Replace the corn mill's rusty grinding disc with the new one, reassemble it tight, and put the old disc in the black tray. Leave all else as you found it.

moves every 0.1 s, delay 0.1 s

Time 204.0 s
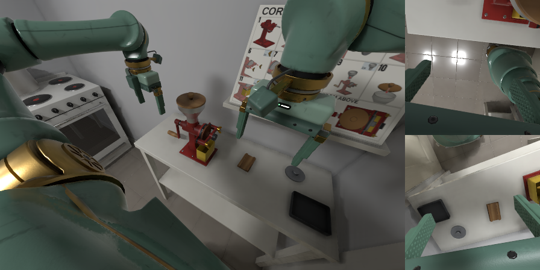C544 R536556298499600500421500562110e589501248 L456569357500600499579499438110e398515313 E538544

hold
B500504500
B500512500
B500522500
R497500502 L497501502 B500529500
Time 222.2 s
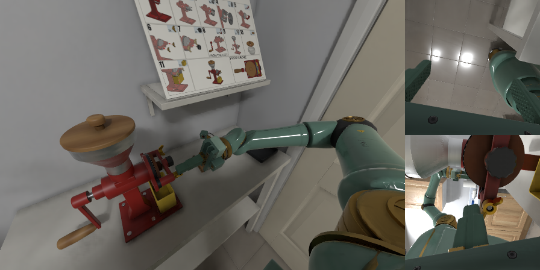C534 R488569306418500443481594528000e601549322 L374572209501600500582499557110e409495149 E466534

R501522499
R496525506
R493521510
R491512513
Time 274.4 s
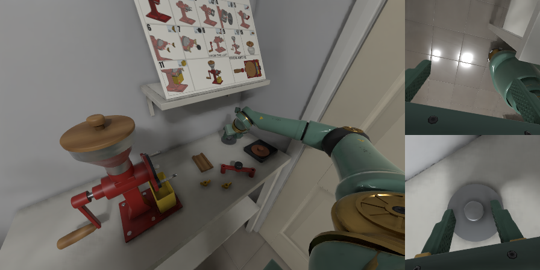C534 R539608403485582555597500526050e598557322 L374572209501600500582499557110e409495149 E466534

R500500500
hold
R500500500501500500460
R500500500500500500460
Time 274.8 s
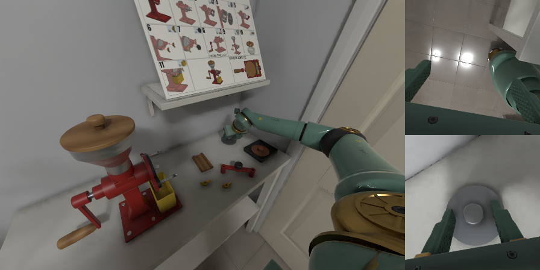C534 R539609404485582555597500526032e598558322 L374572209501600500582499557110e409495149 E466534

R500499500500500500468
hold
hold
hold
R500487499
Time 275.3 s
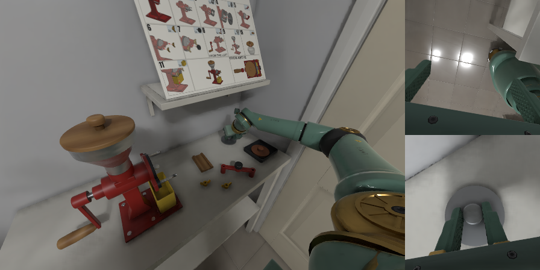C534 R539609404485582555597500526027e598558322 L374572209501600500582499557110e409495149 E466534

R498477497500500502500
R490476489497501507500
R480482479495503514500
R475488473493503517500
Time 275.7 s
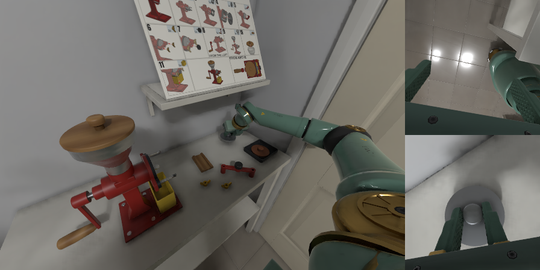C534 R535601399478582552596511524027e600555321 L374572209501600500582499557110e409495149 E466534

R474491471492503517500
R474492470491503517500
R474491470491503517500
R475490470490503517500
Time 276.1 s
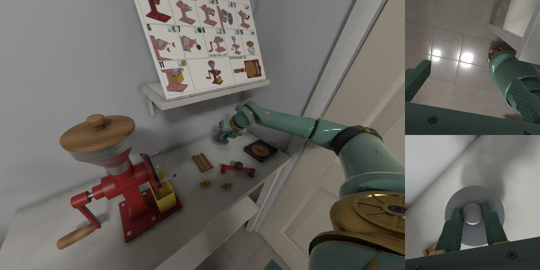C534 R525598388462581545592534517027e603555320 L374572209501600500582499557110e409495149 E466534

R476490469489503517500
R475490469488503516500
R476489469488502516500
R476488469488502516500
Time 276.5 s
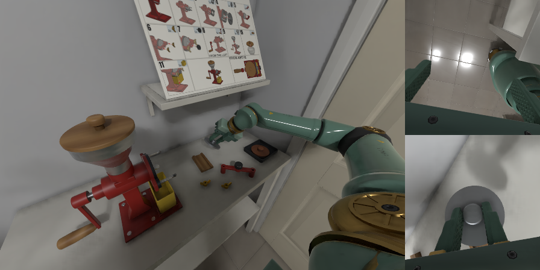C534 R513594374443575532580559505027e606554317 L374572209501600500582499557110e409495149 E466534

R477487469487502515500
R477487467486502514500
R478486468486501514500
R478486467486501514500e503497498
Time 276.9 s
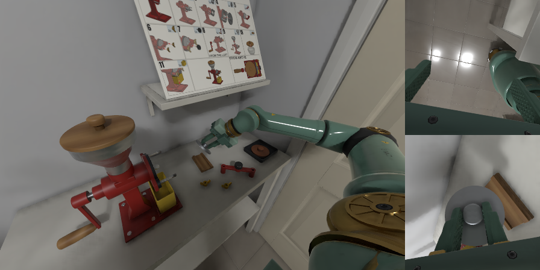C534 R503589360428567520566574489027e607554316 L374572209501600500582499557110e409495149 E466534

R479485468485501514500
R480484468485500513500
R481484467484500513500
R481484467484499512500
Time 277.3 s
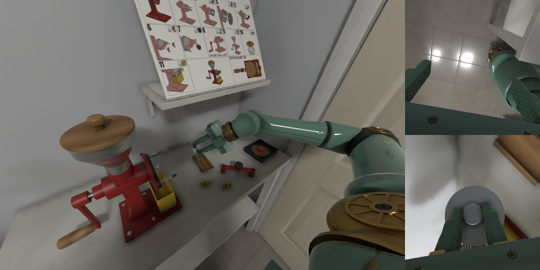C534 R495583348418557509553581474027e607553316 L374572209501600500582499557110e409495149 E466534

R482484467484499512500
R482483468484498511500
R482483468484498510500
R479486470487498508500
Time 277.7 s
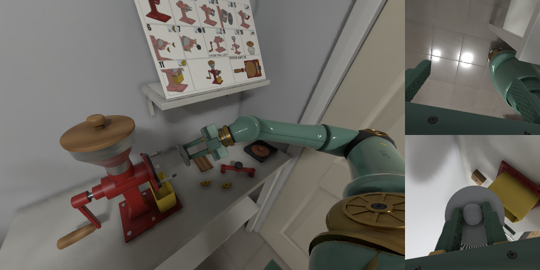C534 R486576333409542494539579453027e606556317 L374572209501600500582499557110e409495149 E466534

R477490473491499506500
R478494478
R481497484
R489498492
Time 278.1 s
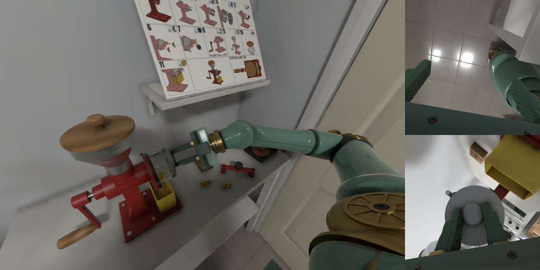C534 R477574324408537490536577447027e599562321 L374572209501600500582499557110e409495149 E466534

hold
R501498499
hold
R499499499
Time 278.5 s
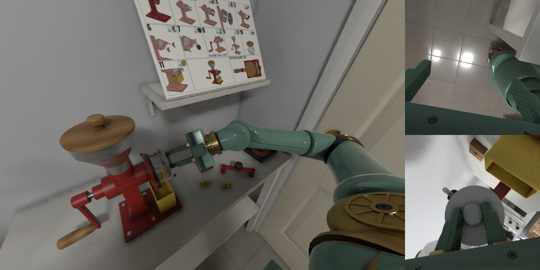C534 R476574323408537490536577447027e598562321 L374572209501600500582499557110e409495149 E466534

R496499495500499501500
R493499491
R492499491e492503504
R492499493e492503504
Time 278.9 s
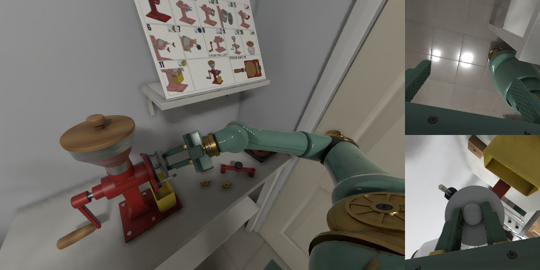C534 R474574321407536489536577447027e596564322 L374572209501600500582499557110e409495149 E466534

R493499494e492503504
R494498495
R494498495
R495498495
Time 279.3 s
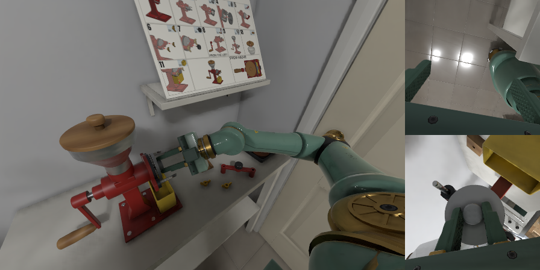C534 R471574319408537489536577447027e594565323 L374572209501600500582499557110e409495149 E466534

R497498497
hold
hold
R498499498499500501519
hold
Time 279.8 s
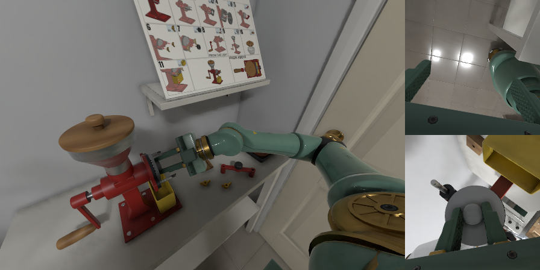C534 R470574318408537489536577447027e592566324 L374571209501600500582500557110e409495149 E466534

R499499498500500500500
hold
R501500500
R509500505
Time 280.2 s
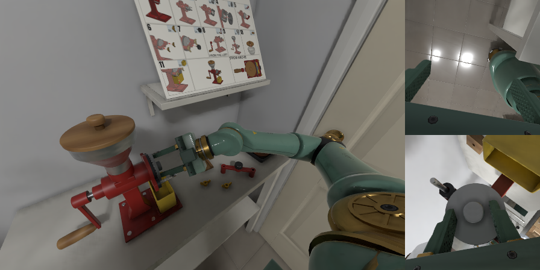C534 R470574318407536489536577447046e592566324 L374572209501600500582499557110e409495149 E466534

R518500512
R524503516504499498500
R525506516508497496490
R520507512512495494500
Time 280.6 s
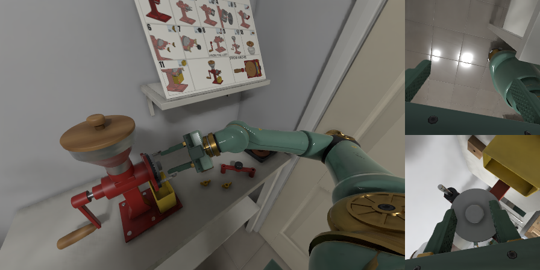C534 R478575323408538490538578451046e600560320 L374572209501600500582499557110e409495149 E466534

R515508508514493492500
R512509506515492491500
R512509506515492491500
R513508506515492491500
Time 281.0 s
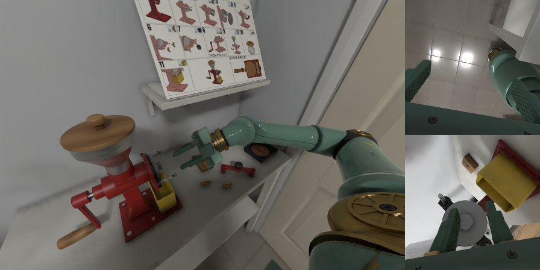C534 R484578327414551490551581472036e602557320 L374572209501600500582499557110e409495149 E466534

R514508506514491491500
R514508505514490491500
R513508505514490491500
R514507506513490491500
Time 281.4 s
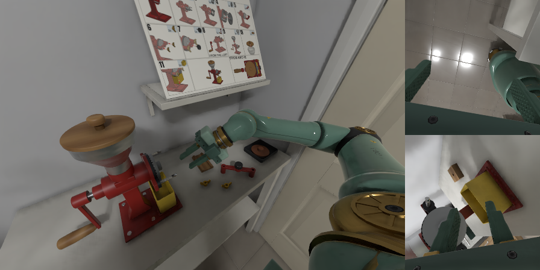C534 R490582329423563491564577497036e602555320 L374572209501600500582499557110e409495149 E466534

R515507506512489491500
R515507506512489491500
R515507506512489491500
R515506506512488491500
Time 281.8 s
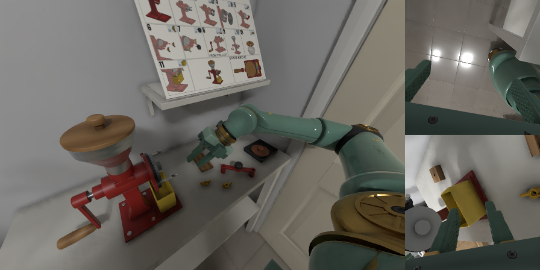C534 R496585332434574492572566522036e602553320 L374572209501600500582499557110e409495149 E466534

R516505506511487490500
R516505506511487490500
R516506506510487491500
R517505506509486491500
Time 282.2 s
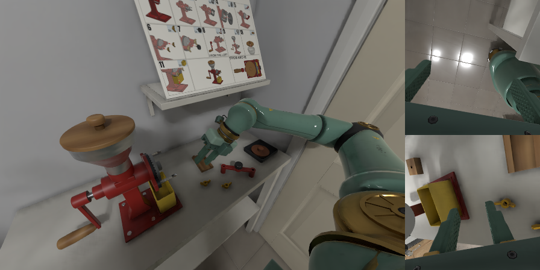C534 R503588335446584494573551546036e602552321 L374572209501600500582499557110e409495149 E466534

R517504506509486490500
R517504506509486490500
R517503506508486490500
R517503506507485490500
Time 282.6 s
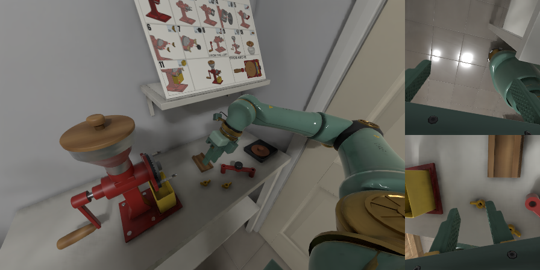C534 R509589337457590495568536564036e602551321 L374572209501600500582499557110e409495149 E466534

R517503506507485490500
R517502506506485490500
R518502506505485490500
R518501506505484490500
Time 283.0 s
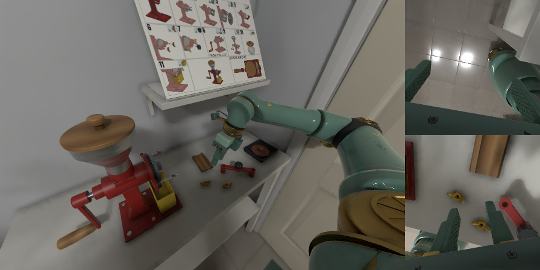C534 R518591340474596497554518583036e600549322 L374572209501600500582499557110e409495149 E466534

R518501506505484490500
R518501506504484490500
R518500506503484490500
R517500506503485490500
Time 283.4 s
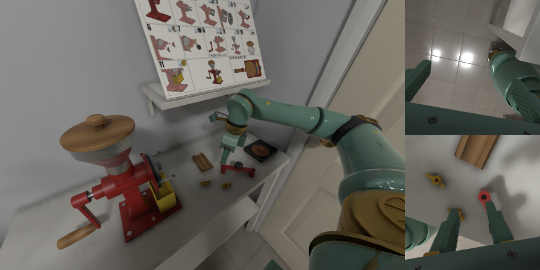C534 R525591343488599498534506594036e600548323 L374572209501600500582499557110e409495149 E466534

R516503505502486490500
R511510504501491493500
R505515502501496497500
R502512500
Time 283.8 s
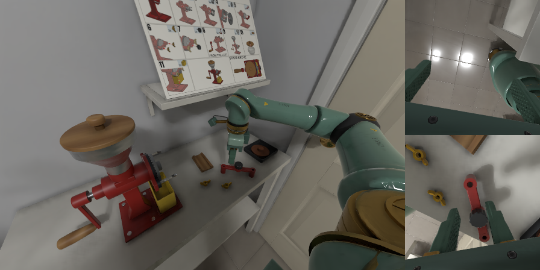C534 R531594345500600500518500598036e599548323 L374572209501600500582499557110e409495149 E466534

hold
hold
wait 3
R500500500
R500501500
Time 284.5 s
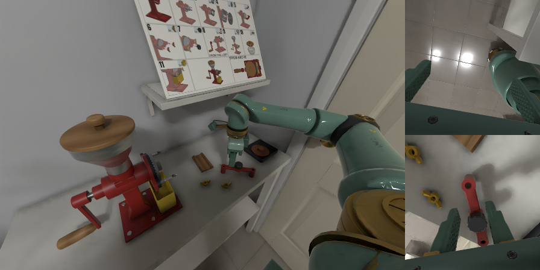C534 R531596345500600500517500598036e599548323 L374572209501600500582499557110e409495149 E466534

hold
hold
hold
R500506500
R500513500
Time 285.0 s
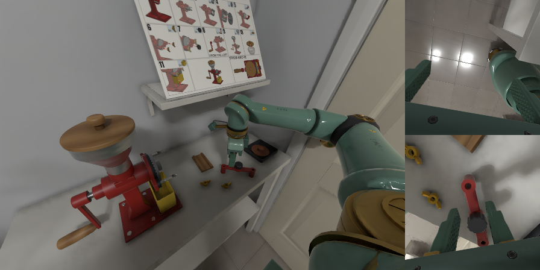C534 R531597345500600500517500598036e599549323 L374572209501600500582499557110e409495149 E466534

R501517499
R501517499
R500516499
R500514500
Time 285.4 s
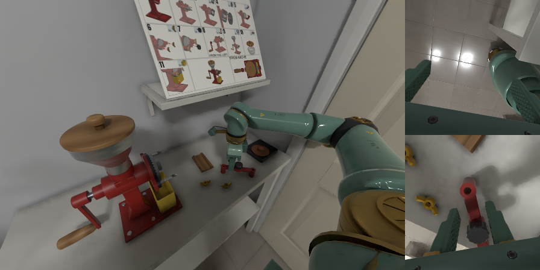C534 R531604345500600500517500598036e600551323 L374572209501600500582499557110e409495149 E466534

R500509500
R500503500
hold
R501500499500500500464
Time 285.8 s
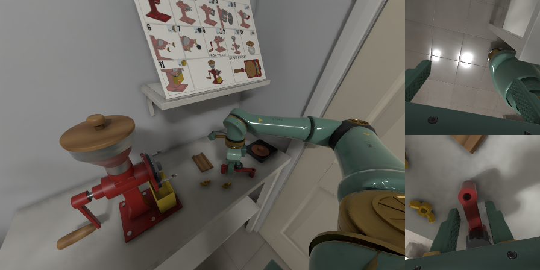C534 R531608345500600500518500598036e599551323 L374572209501600500582499557110e409495149 E466534

hold
R500500500
hold
hold
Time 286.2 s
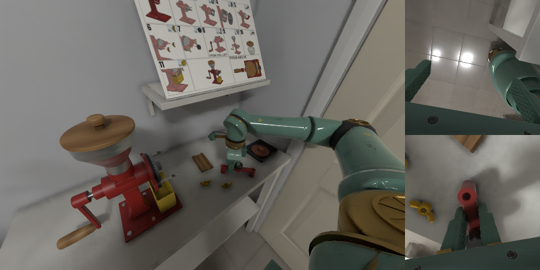C534 R531608345500600500518500598018e600551323 L374572209501600500582499557110e409495149 E466534

hold
R500489500
R499478499500500501500
R494473495497502504500
R489474492494505508500
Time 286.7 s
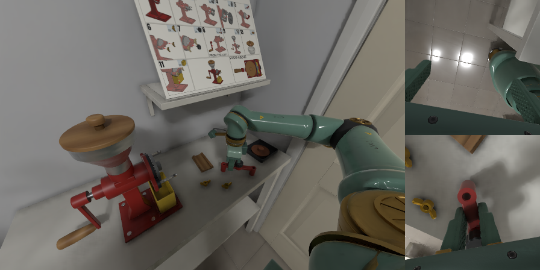C534 R531602344499600500518501598018e600550322 L374572209501600500582499557110e409495149 E466534

R484481490491507511500
R482490488490508512500
R481493487489508512500
R482492487488508512500
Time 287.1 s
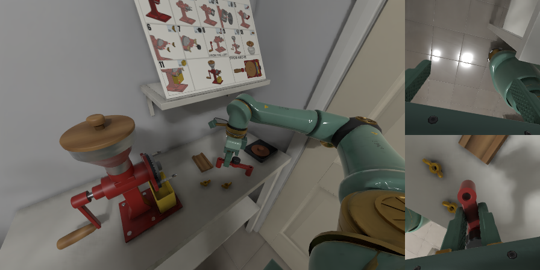C534 R524596340482598488527517595018e601550322 L374572209501600500582499557110e409495149 E466534

R482491488488508512500
R482490489488508512500e504498497
R482489489488508512500
R482489490487507512500
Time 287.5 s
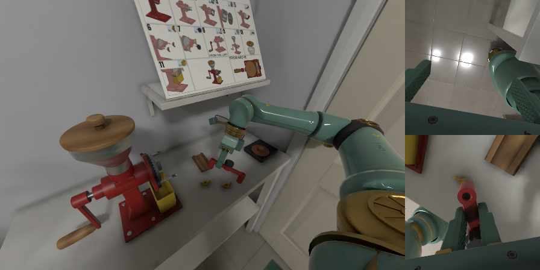C534 R515592335463589474532539586018e602550321 L374572209501600500582499557110e409495149 E466534

R482489492486507512500
R482489493486507511500
R482489494486507511500
R482489495486506511500
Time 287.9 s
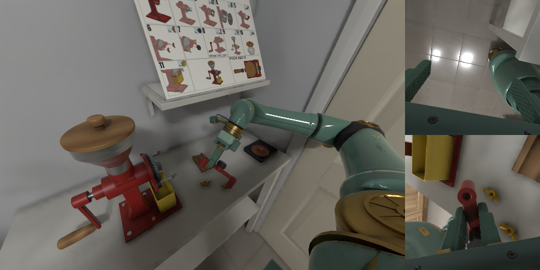C534 R508588332446575462532560573018e602552321 L374572209501600500582499557110e409495149 E466534

R482489497485505510500
R482489499485505510500
R482489500485505510500
R483490500484505510500
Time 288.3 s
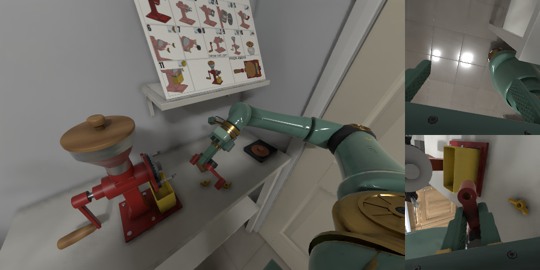C534 R500584331432557453527579556018e600556322 L374572209501600500582499557110e409495149 E466534

R484490502484504510500
R484490504484504509500
R484490505484503509500
R485490505484503509500
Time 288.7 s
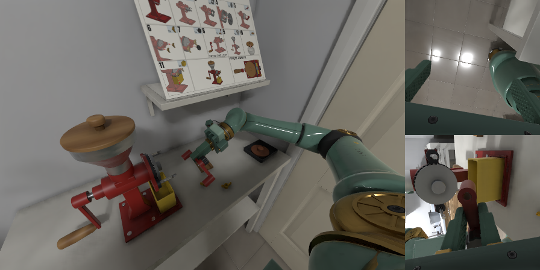C534 R492580332423534446518592534018e595562323 L374572209501600500582499557110e409495149 E466534

R486489506484502509500
R486489506484502509500
R486489506485501509500
R486491503487501508500
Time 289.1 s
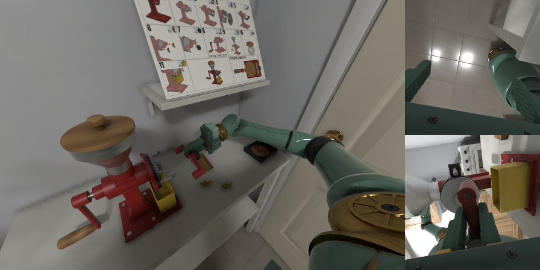C534 R486575335418510443505599511018e589568325 L374572209501600500582499557110e409495149 E466534

R484494497491501505500
R484497492
R490498493
R497498497
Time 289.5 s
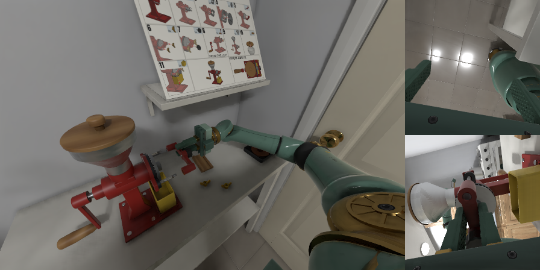C534 R479573334418499443499600500018e585572325 L374572209501600500582499557110e409495149 E466534

hold
hold
R498499497499500500500
R496498494
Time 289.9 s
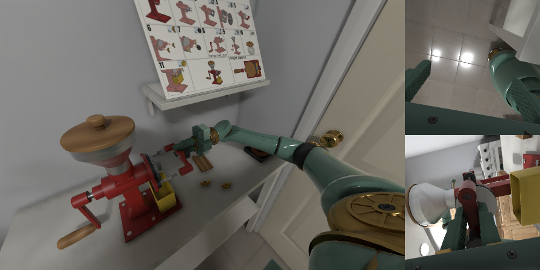C534 R479573334418500443499600500018e585572325 L374572209501600500582499557110e409495149 E466534

R495498494e498498502
R494498495
R494499495
R495499495
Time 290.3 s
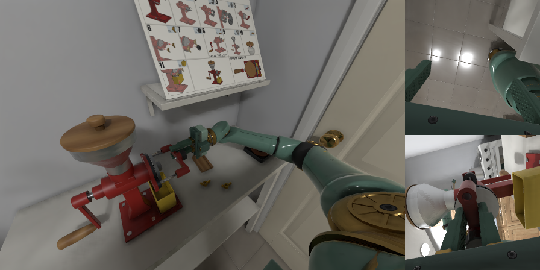C534 R477573331418499443499600500018e584572326 L374572209501600500582499557110e409495149 E466534

R497499497
hold
hold
hold
R494498495
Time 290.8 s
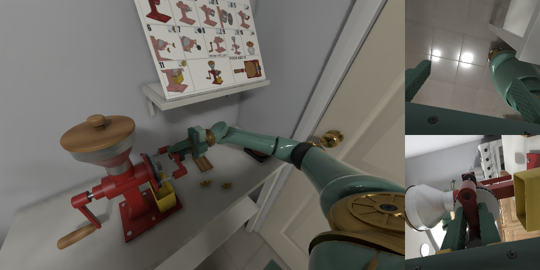C534 R475573331418499443499600500018e584572326 L374572209501600500582499557110e409495149 E466534

R487498490
R484499488
R485498489
R489498491
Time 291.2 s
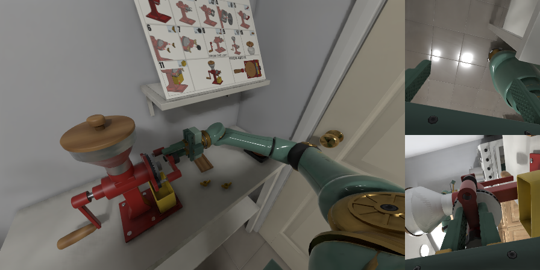C534 R470573327418499443499600500018e580574327 L374572209501600500582499557110e409495149 E466534

R493498494
R496499497
hold
hold
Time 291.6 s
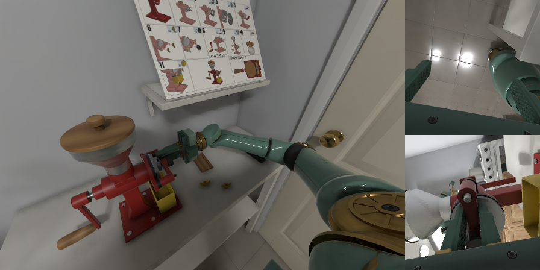C534 R467573325418500443500600500018e578574327 L374572209501600500582500557110e409495149 E466534

hold
R499499498500500500516
hold
hold
hold
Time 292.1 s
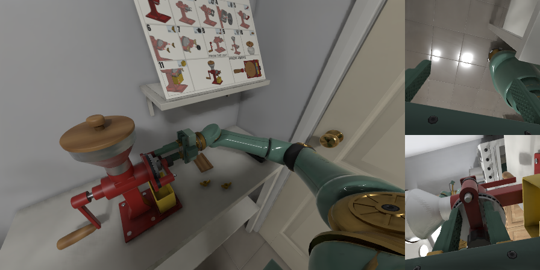C534 R467573325418500443500600500034e578574327 L374572209501600500582499557110e409495149 E466534

R506500504
R514500510
R522500515
R527500518
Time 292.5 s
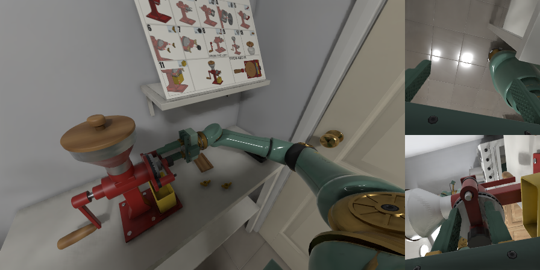C534 R471573328418500443500600500034e582573326 L374572209501600500582499557110e409495149 E466534

R528503517503499499503
R525508513507499496500
R518512507512499494500
R509515500515499493500
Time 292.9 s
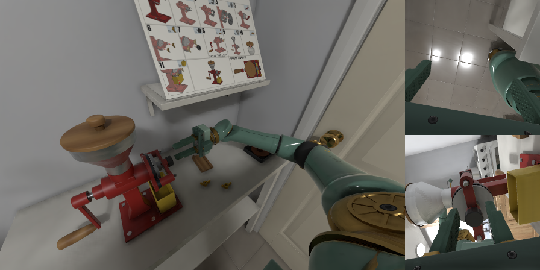C534 R482575334418507443503600507037e588569325 L374572209501600500582499557110e409495149 E466534

R503516495517498492500
R502517493517498491500
R503516495517498491500
R504515495516497491500
